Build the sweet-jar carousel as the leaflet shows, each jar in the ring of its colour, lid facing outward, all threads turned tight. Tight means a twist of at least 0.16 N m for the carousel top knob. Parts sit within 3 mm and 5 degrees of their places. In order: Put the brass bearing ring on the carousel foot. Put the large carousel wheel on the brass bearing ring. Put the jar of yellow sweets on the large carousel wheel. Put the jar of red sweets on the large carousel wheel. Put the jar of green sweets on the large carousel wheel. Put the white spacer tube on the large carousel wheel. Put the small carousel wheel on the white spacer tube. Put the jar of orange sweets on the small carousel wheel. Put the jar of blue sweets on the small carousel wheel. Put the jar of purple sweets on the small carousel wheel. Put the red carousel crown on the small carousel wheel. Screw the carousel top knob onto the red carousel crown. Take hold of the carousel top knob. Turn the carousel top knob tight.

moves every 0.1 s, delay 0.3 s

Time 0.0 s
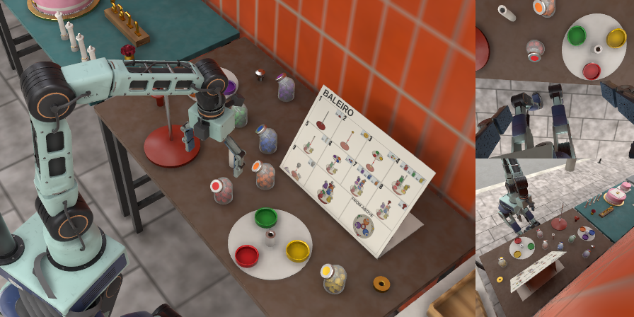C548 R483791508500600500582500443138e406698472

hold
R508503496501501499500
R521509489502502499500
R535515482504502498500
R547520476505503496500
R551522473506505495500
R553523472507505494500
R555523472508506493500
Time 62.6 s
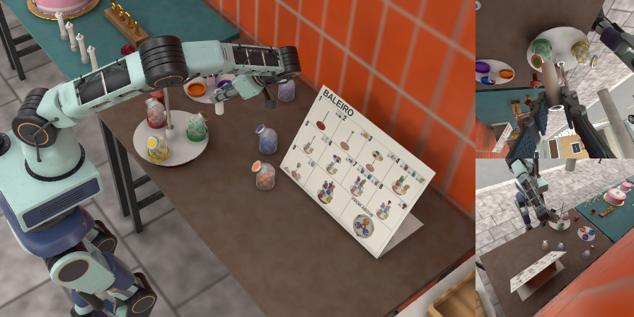C548 R484788569440571536450500414022e458703501

R456469517500496501500
R459474516500497501500
R464480514500498501500
R473490511
R484499507
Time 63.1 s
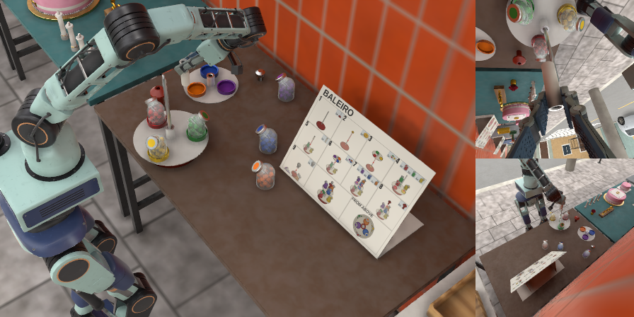C548 R458768579437571531456500410022e441683504

R493501503
hold
hold
hold
R499505501501499500500
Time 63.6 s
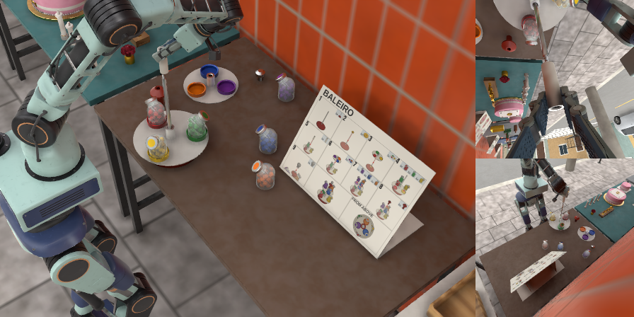C548 R447764583436571530457499410022e436679505

R498509501e506505498
R499511501e506505498
R500510500e505504499
R500510500
R500511500
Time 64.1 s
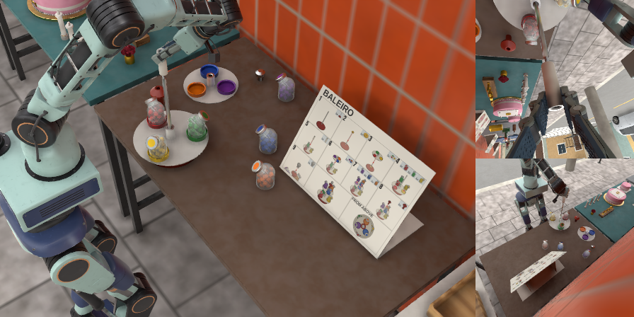C548 R447767584436571530458500409022e437680504

R500513500
R500515500
R500521500
R500529500
R500538500
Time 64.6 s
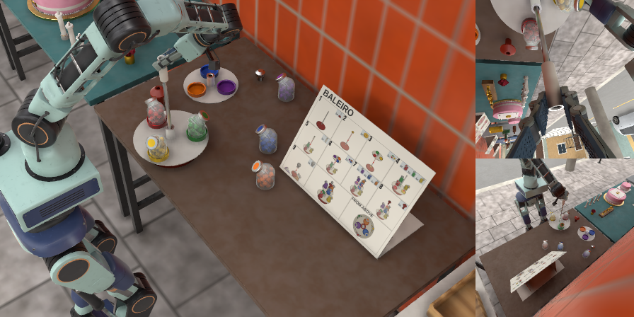C548 R447773584436570530458500409022e440682504

R500542500
R500545500e521523502
R501545500e521524502
R500545500e519524504
R500544500e518525505
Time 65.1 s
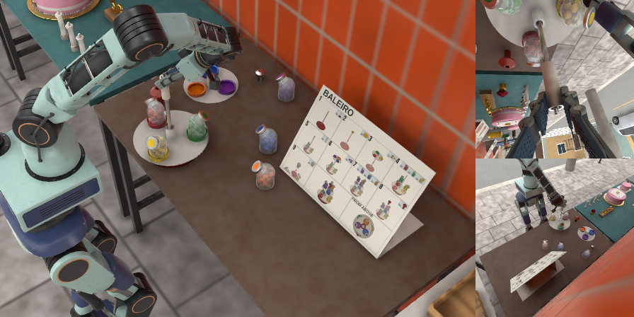C548 R446792584435570530458500409022e448690506

R500540500
R500534500
R500525500
R500515500
R500508500
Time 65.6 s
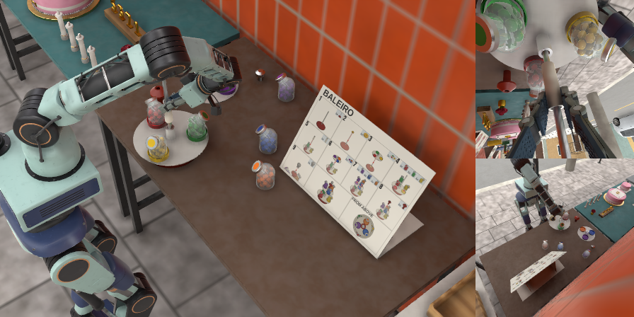C548 R447818584435570530458500409022e461707509

hold
hold
R500500500
hold
hold
hold
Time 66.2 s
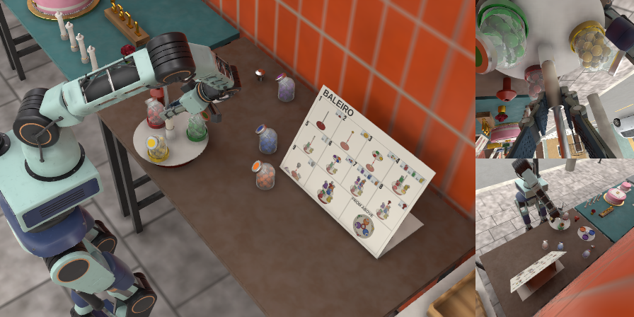C548 R446821584436571530458500409022e462709510

R500500500500500500515
hold
hold
hold
hold
hold
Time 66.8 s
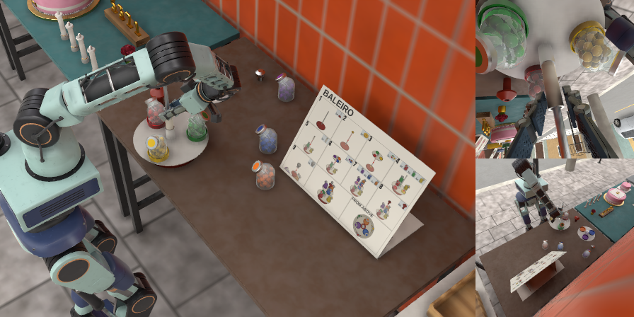C548 R446822584436571530458500409036e462709510

R504498498
R514492494
R522488490500501499500
R523487491500502499500
R519488498499503499500
R516488510498504498500
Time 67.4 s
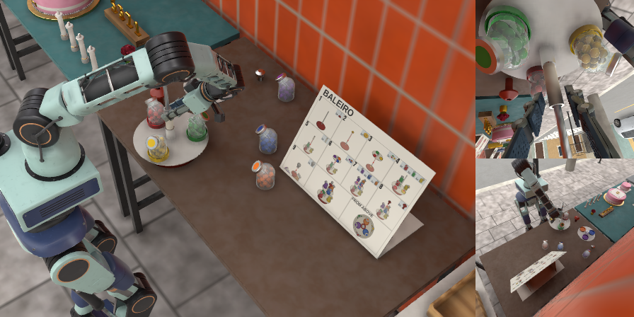C548 R450819582436571530458500409037e462708509

R513488524498507497500
R513487540497511495500
R514487549496514494515
R514490555495516493500e490490528
R513496556494518493500
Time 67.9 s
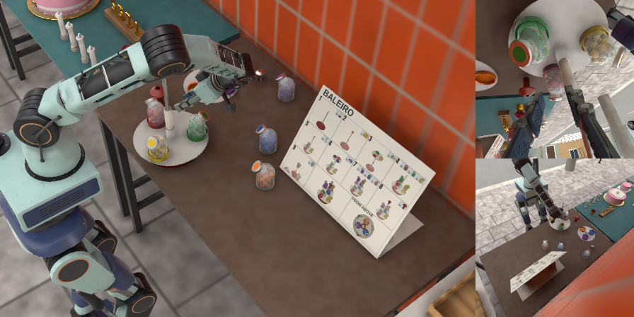C548 R461812590444575535447500415037e459703512

R512503557494519493500
R512511556494519493500
R513519554493519493500
R512526551492519494500
R511531549492518494500
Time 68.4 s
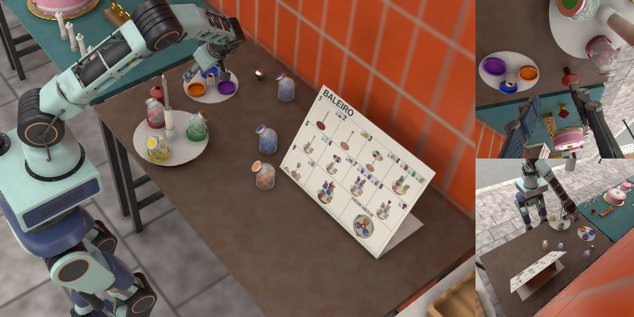C548 R467810617464584540425499434052e454700527

R511534546493517495500
R510536543494515496500
R508536537494513496500
R505532528496509497500
R503522516498505498500
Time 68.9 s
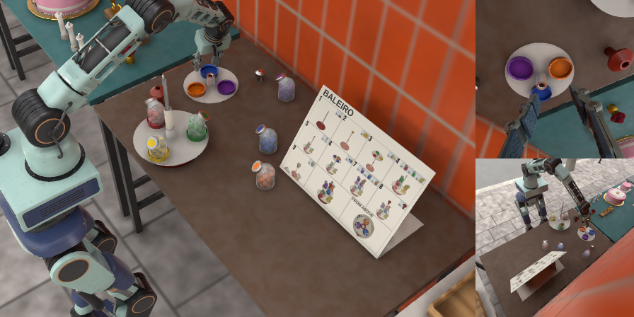C548 R474826647485592535407499463052e445714561

R502511505
R501504501
hold
hold
hold
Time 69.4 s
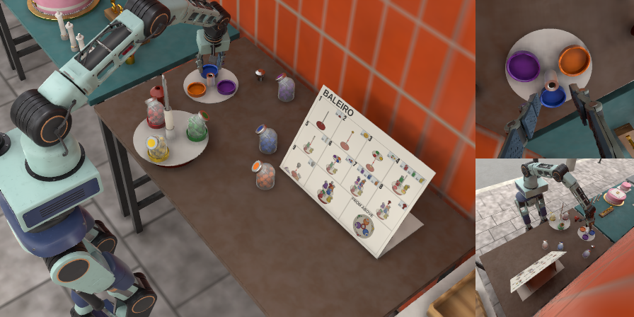C548 R475836655490594532404499472052e442725570

R500509502501500500500
R500518504
R500525506
R499527507
R498524505
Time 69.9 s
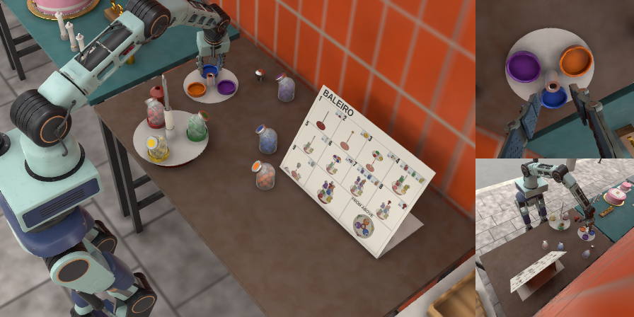C548 R476839656490594533404500472052e442726570

R499516504
R500507502
hold
R500500500
R500500500500500500464
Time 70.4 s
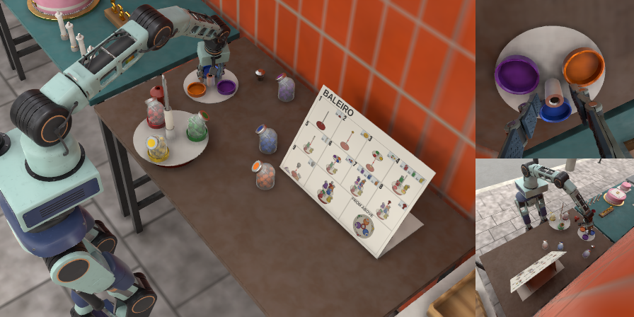C548 R475850659490594533404500472052e442737574

hold
hold
hold
hold
hold
hold
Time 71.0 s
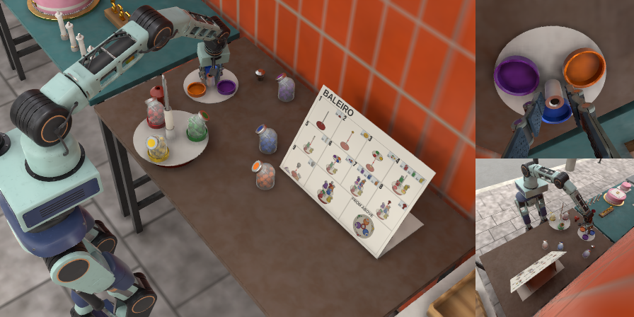C548 R475851659490594533404500472032e442737574

hold
R500485500
R500470500500499500500e500477492
R499460497501495500500
R496458490500491500500
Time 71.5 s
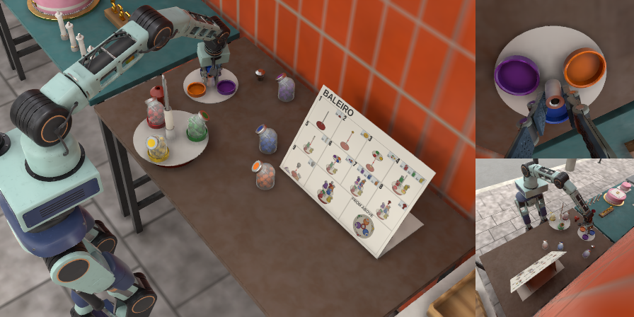C548 R475849658490594532404500472027e442735573

R495451485500487500500
R492445480500483500500
R491444477500480500500
R491444476500479501500
R491444476500478501500
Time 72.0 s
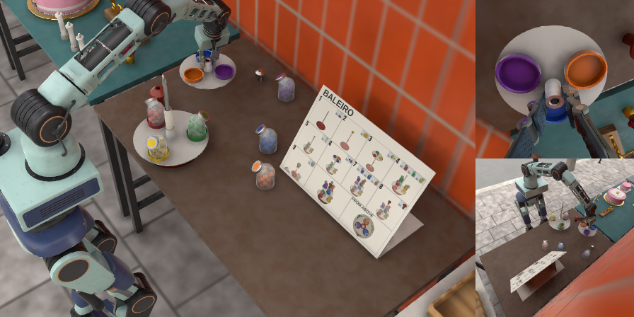C548 R473824652485594531411501454027e442717565

R491443475500476501500
R490444475500476500500
R490445475500476500500e497480482
R489446472500475501500
R489448470500475501500
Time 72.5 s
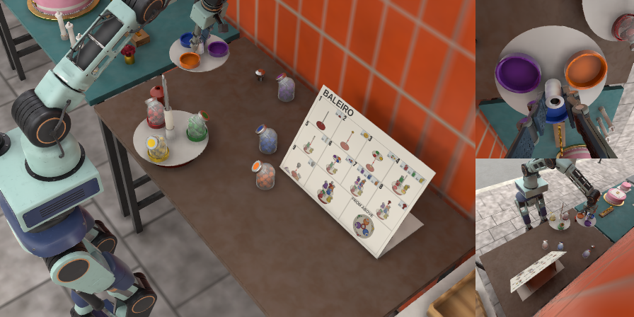C548 R468798640475594523435501424027e441703556

R487451467500476501500
R485454463500476500500
R484461457500476500500
R483471453499478501500
R481486450499479501500
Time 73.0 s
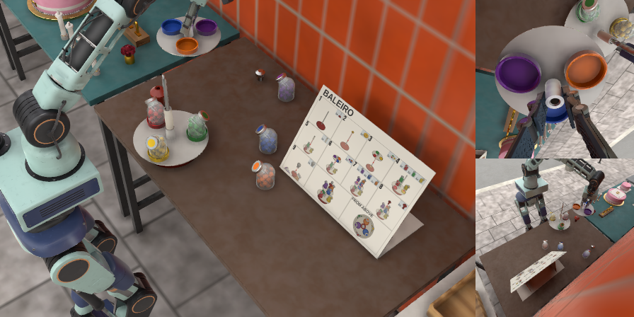C548 R460768622467594508479501402027e436688543

R480499448499480501500
R480510449499482501500
R482517452499485500500
R487519465499489500500e490490483
R492517478499493501500
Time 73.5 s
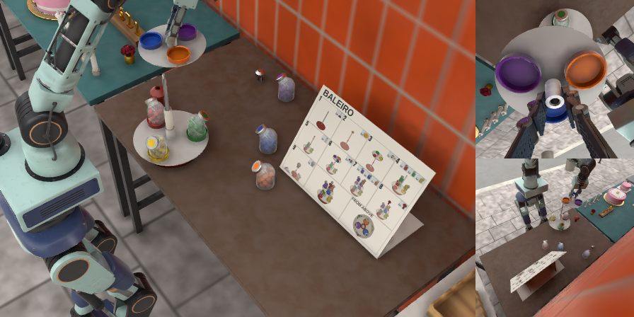C548 R450763595466594495517501401027e426675529

R497510490
hold
hold
hold
R501504501501496500500
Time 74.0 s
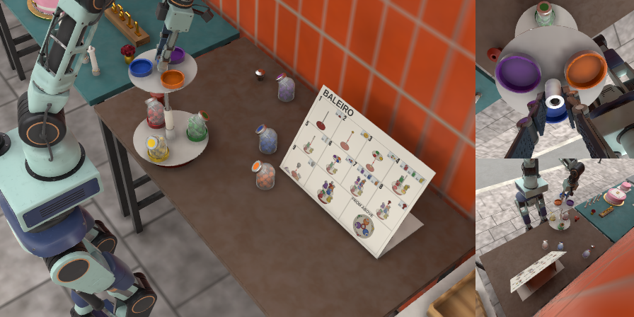C548 R446770584467594490528500404027e423673524

R500509501501493500500
R500511500500494500500
R500510500500498500500
R500509500
R500510500
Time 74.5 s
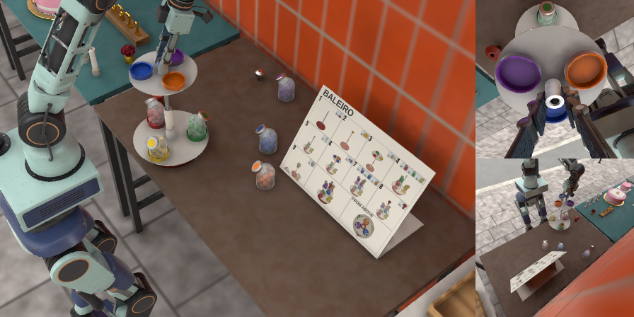C548 R446773584467594489534501406027e424673525

R500511500
R500513500
R500521500501500500500
R500529500
R500536501
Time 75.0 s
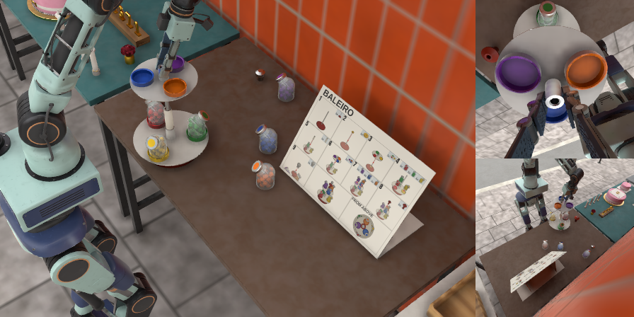C548 R446780584467594488535500406027e427675526

R500540501
R500539501
R500534501
R500525501
R500516501
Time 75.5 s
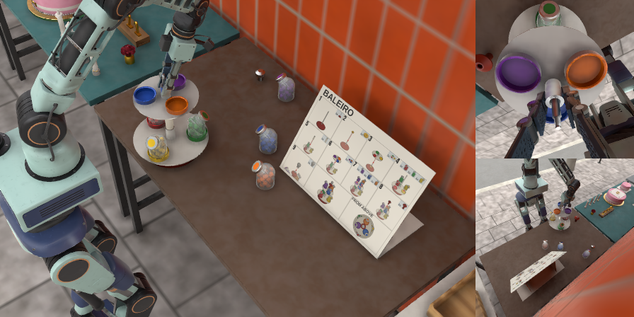C548 R446800584467594489535501406027e435682531

R500507501
hold
hold
R500499500
hold
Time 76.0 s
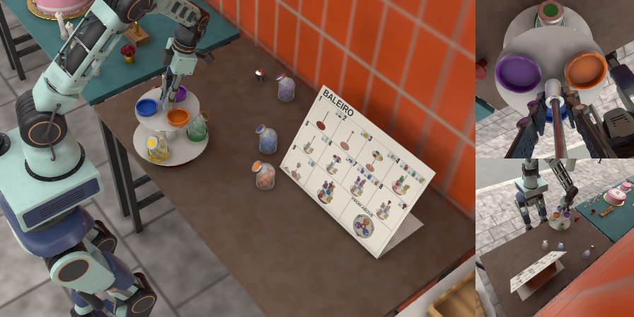C548 R446808584467594489535501406027e438685533

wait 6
R500500500500500500515
hold
hold
hold
R502498501
R510489504
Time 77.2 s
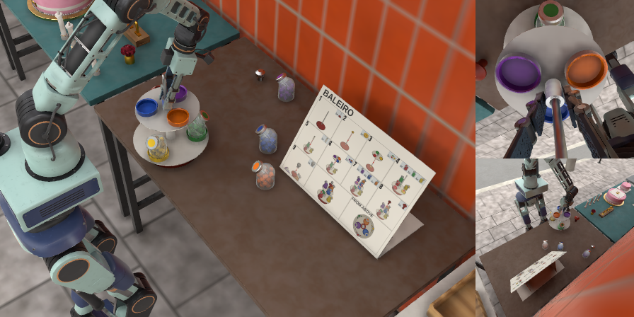C548 R446808584467594489535501406041e438685533

R517482506
R519481505500501500500
R520486502500503499500
R526495494501504497500
R532504485501506496500
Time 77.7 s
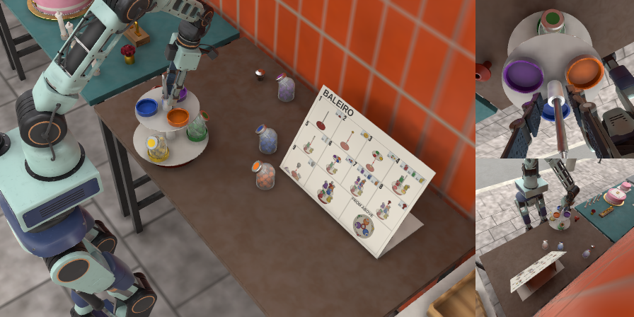C548 R451802586468594489535501406042e438685532

R541511477501509495500
R548516472502511493538
R551518469502513492500
R550519469501514491500e512507484
R549519469501513491500
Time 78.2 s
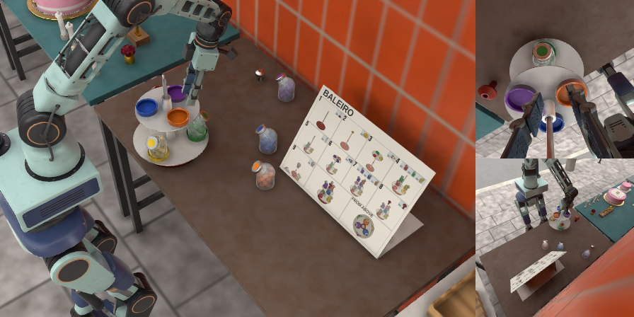C548 R469803579473596494523501403042e442686527

R549520469500513490500
R549521469500513490500
R549522470499513491500
R547524470499512492500
R543524473499510493500
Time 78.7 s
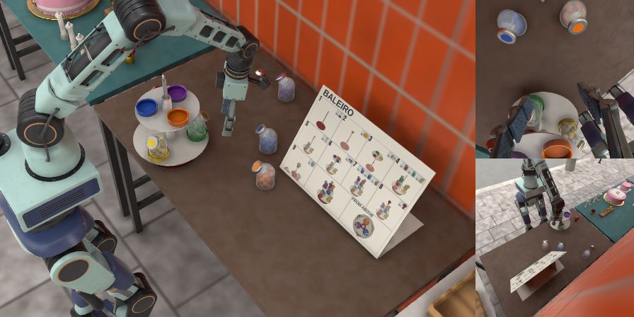C548 R493812563486599500501500400080e447690521

R531522480499506495500
R519518487499504497500
R508510495
hold
R500500501
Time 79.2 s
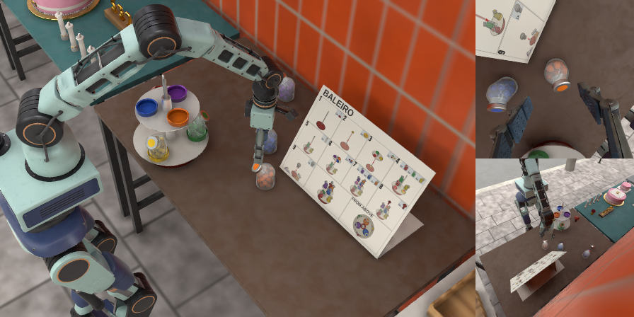C548 R518825547499600500481500402080e457701519

hold
R500502500
R500509499500500499500
R500518498
R500527499
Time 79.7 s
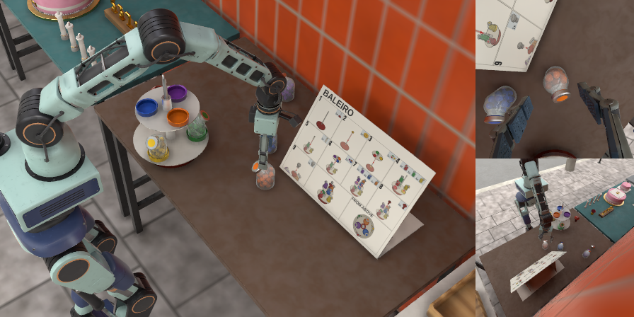C548 R519827547500600500480500402080e457702519

R501531499
R500532499
R500528499e510518499
R500522500
R500515500
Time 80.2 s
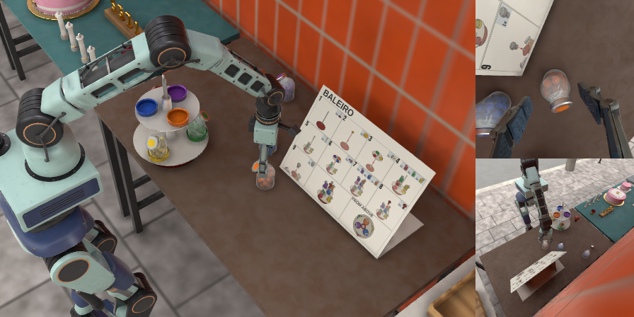C548 R519838546500600500480500402080e461708520

R500507500
hold
hold
R500500500500499500464
hold
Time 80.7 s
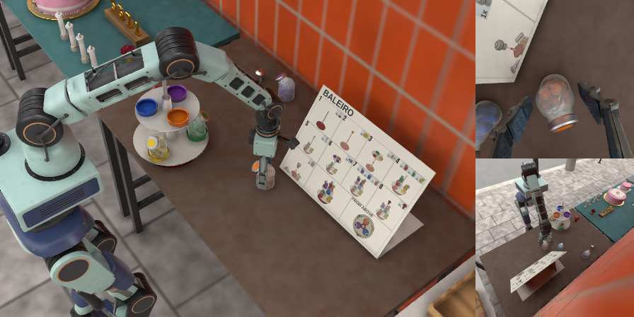C548 R519848546500600500480500402080e464715520

hold
hold
hold
hold
hold
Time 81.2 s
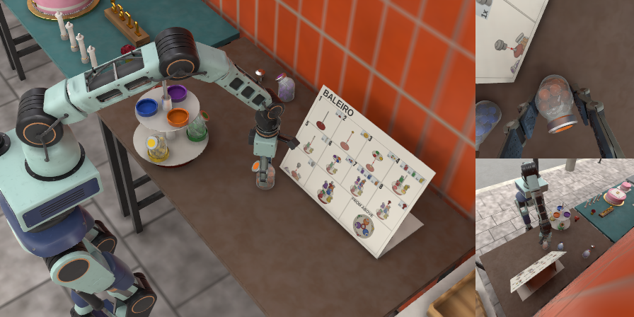C548 R519848546500600500481500402054e464715520

hold
R500485500
R500468500
R500452500501495500500
R500444500500488500500
R499449501500482500500
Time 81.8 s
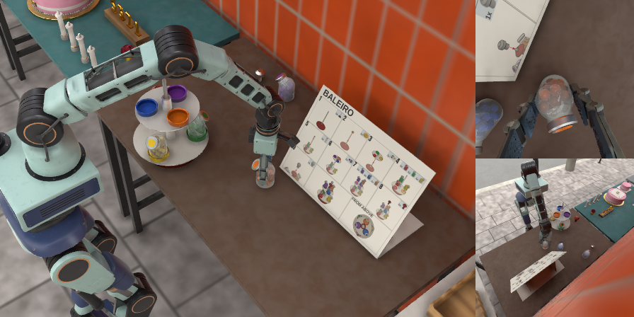C548 R519842546501600500481500402054e462710520

R495459502500477501500
R486467505500473501500
R477471509500471500500
R471475512500470500500
R469479513500470500500
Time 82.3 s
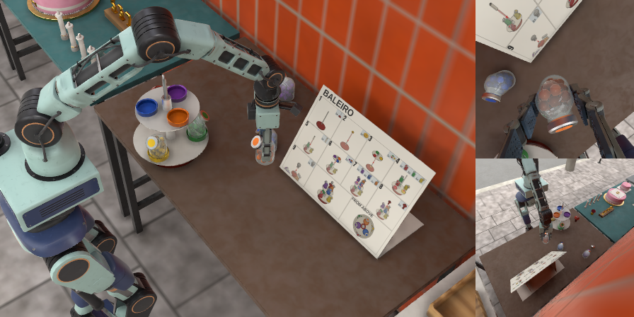C548 R516817547500600501517501402054e453695514

R469483513500469501500e484484492
R468484513500468501500e485486492
R468486512500468500500e485487493
R467486513500469500500
R467487513500469501500
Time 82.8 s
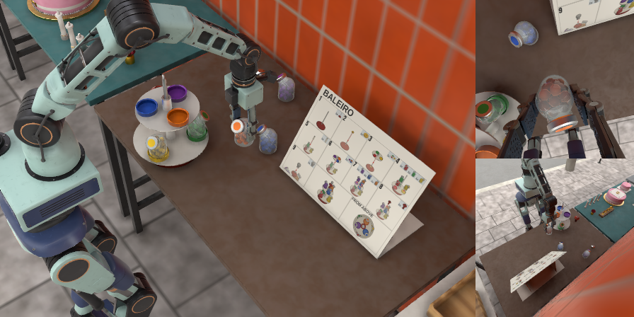C548 R499806554501600501569500428054e443685510

R468487513500469501500
R467487513500469501500
R465487514500469500500
R463488515500469500500
R462488515500469501500
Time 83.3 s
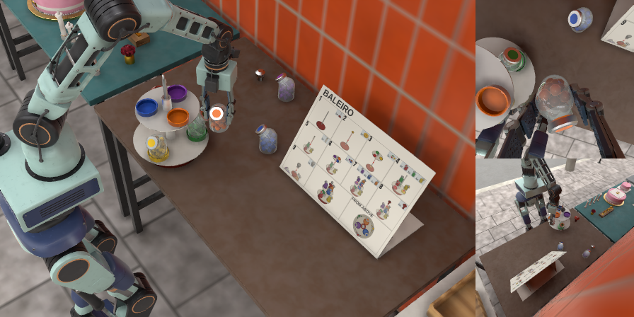C548 R481799561500600501598500480054e434677508

R460488515500470501500
R460491516500473501500
R468497513500481501500e494497501
R479503509500490501500e500500501
R490503504500496501500e502501501
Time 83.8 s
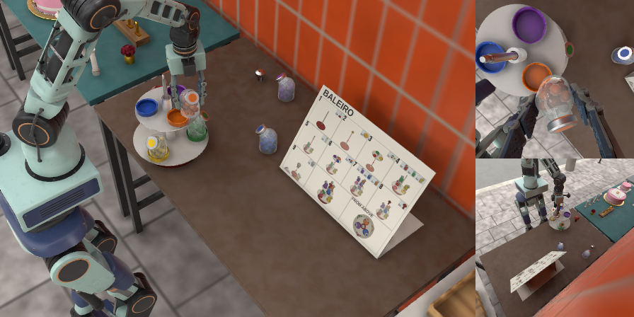C548 R460793570500600500593500536054e424671509

hold
hold
R500500500
R500501500
R501507499501500499500
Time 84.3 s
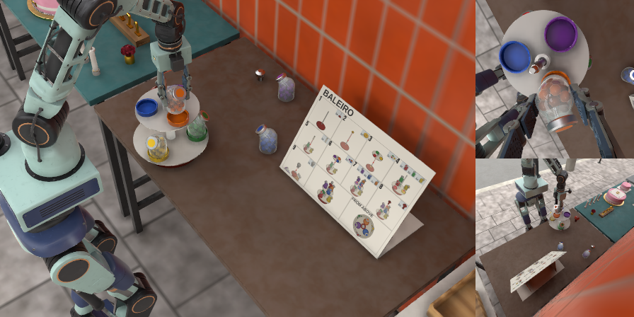C548 R454794572499600500589501545054e424672509

R502513498
R502515499
R501513500
R500511500
R500510500
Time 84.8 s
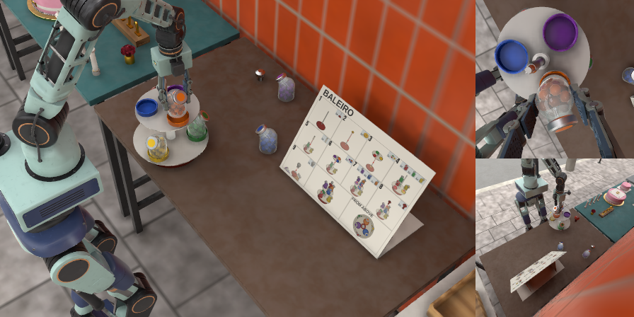C548 R455798572500600501589500545054e426672510

R500509500
R500507500
R500504500
hold
hold
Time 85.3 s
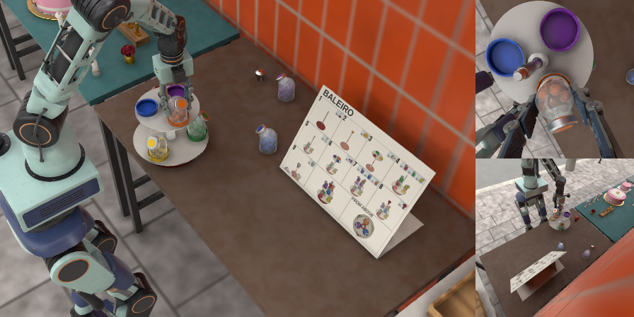C548 R455805572500600501589500545054e430675512

R500501500500501500516
hold
hold
hold
hold
hold
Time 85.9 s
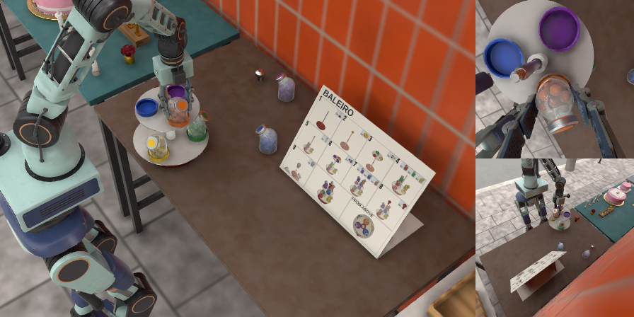C548 R455805572500600501590500544061e431675512

R500491500
R500477499
R502468500500502500500
R505465501500507500500
R514463503500514500500
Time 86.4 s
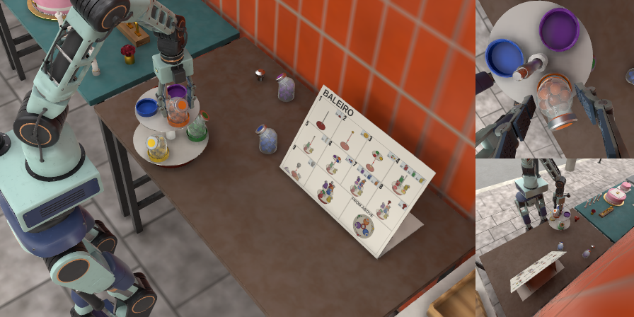C548 R455801572500600501590499544070e427673510

R526458504499521500500
R535456506499527501500
R539456507500530501500e506503502
R540461507500531500510e513506504
R542469507499531500500
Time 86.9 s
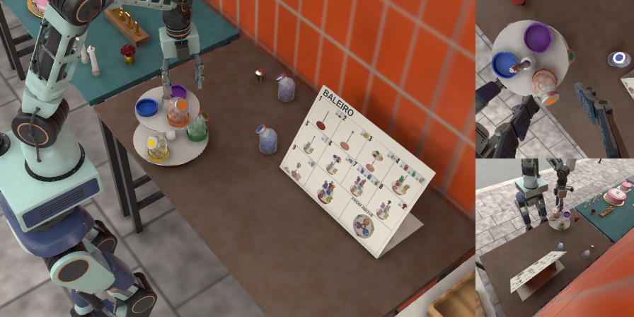C548 R465779573501600501599499515070e419669509

R544484508499530500500
R544501508500530500500
R541517508500530500500
R538530507500531500500
R533539506500531499500
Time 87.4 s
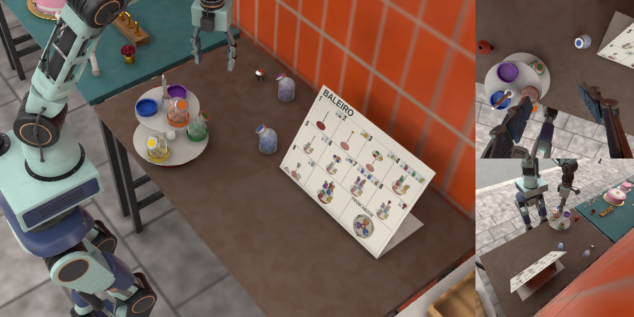C548 R487766577500600500591500459080e430675514

R529543505500531499500
R526547505500532499500
R525550505499533499500e524528516
R524551505500532499500
R525554504500532499500
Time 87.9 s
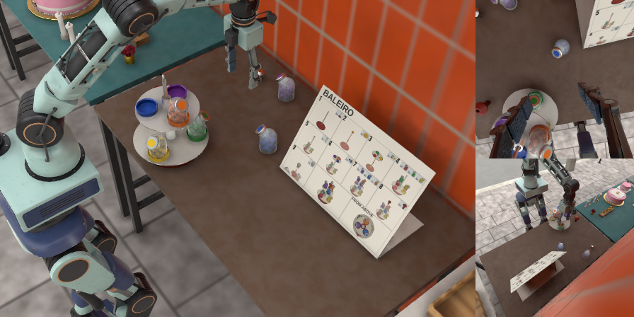C548 R505786580499600500553500415080e445688523

R524555504500530499500
R524557504500529499500
R520551504500523499500
R514542503500515499500
R508527501501508499500
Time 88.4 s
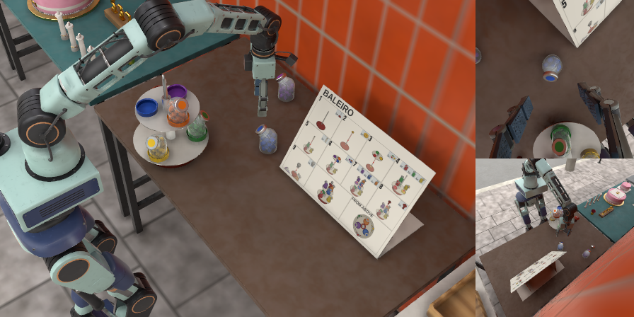C548 R517812582499600499504499400080e455703531

R503512500501503499500
R501502500500501499500
hold
hold
R501509498
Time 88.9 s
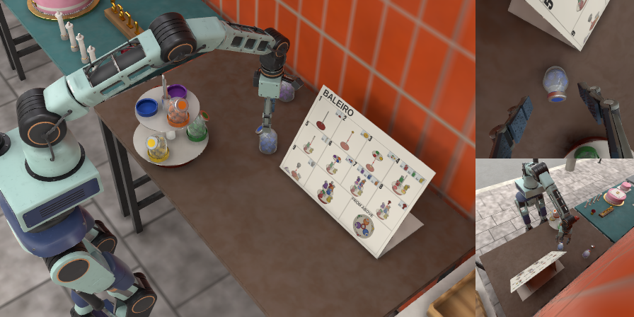C548 R522827583500600500483500401080e461716536

R501518497
R501527497
R501530499501500499500
R500532499
R500529500e506518500
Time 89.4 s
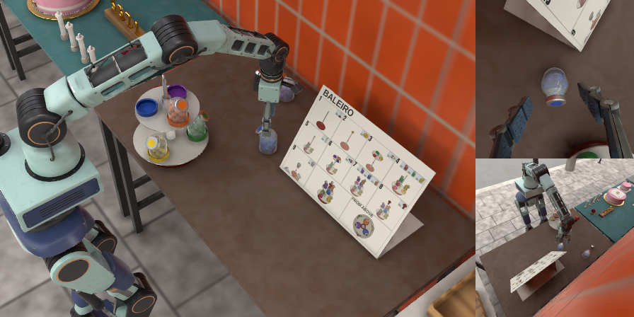C548 R523834582500600499483499401080e462720537

R500524500
R500517500
R500508500
hold
hold
